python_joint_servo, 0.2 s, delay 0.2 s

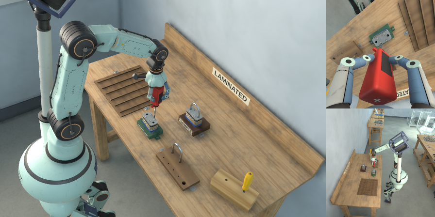R joints -12 1 113 -3 57 -29, 378 79 226, 2 0 -100, 74 67 1, 40, tips 0 -24 146, 17 19 144, -33 9 146. Torso joints 268. Base. Camera -16 -995 1317, 26 65 -71, 94 -33 5
arm.servo_j([-0.216, 0.016, 1.976, -0.047, 0.990, -0.502])
arm.gripper.move(0.040)
arm.move_thumb(0.000, -0.024, 0.146)
arm.move_index(0.017, 0.019, 0.144)
arm.move_middle(-0.033, 0.009, 0.146)
torso.move(0.268)
base.move(0.000, 0.000, 0.000)

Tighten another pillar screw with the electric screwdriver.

arm.servo_j([-0.237, -0.009, 1.976, -0.052, 1.018, -0.352])
arm.gripper.move(0.025)
arm.move_thumb(-0.001, 0.000, 0.134)
arm.move_index(-0.012, -0.004, 0.121)
arm.move_middle(0.017, -0.001, 0.116)
